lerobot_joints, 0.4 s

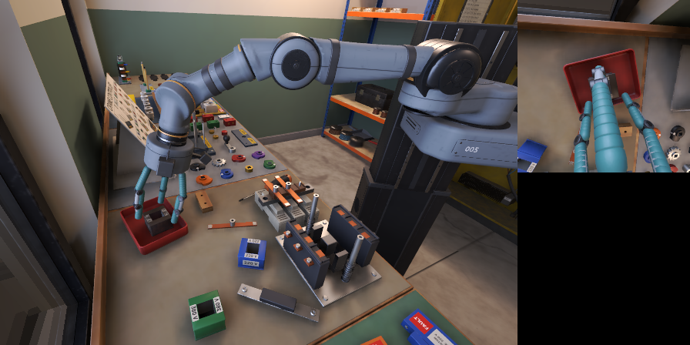R joints 63 17 82 36 -7 54 -88, 265 -720 905, 14 -26 -96, -20 -95 23, 80. Torso joints 880. Base. Camera 712 -408 1345, -83 -11 -54, -16 99 4
{"j1.pos": 62.6, "j2.pos": 17.1, "j3.pos": 81.7, "j4.pos": 35.8, "j5.pos": -7.3, "j6.pos": 54.4, "j7.pos": -87.9, "grip.pos": 63, "t1.pos": 880.2, "forward.pos": 0.0, "left.pos": 0.0, "turn_left.pos": 0.0}

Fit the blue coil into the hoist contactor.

{"j1.pos": 52.8, "j2.pos": 27.8, "j3.pos": 67.7, "j4.pos": 57.1, "j5.pos": -4.9, "j6.pos": 49.6, "j7.pos": -97.5, "grip.pos": 63, "t1.pos": 880.1, "forward.pos": 0.1, "left.pos": 0.1, "turn_left.pos": 0.0}
